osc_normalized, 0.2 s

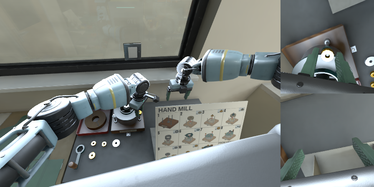R 490 -319 963, -1 -1 -100, -11 -99 1, 98. L 466 -89 922, -1 0 -100, -75 66 1, 34. Base. Head -12 45. Camera 105 -17 1436, 69 -15 -71, -21 -98 0

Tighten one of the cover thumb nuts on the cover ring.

[0.000, 0.000, 0.000, 0.000, 0.000, 0.000, -0.79, 0.000, 0.000, 0.000, -0.001, -0.001, 0.699, 0.38, 0.000, 0.000, 0.000, 0.000, 0.000]
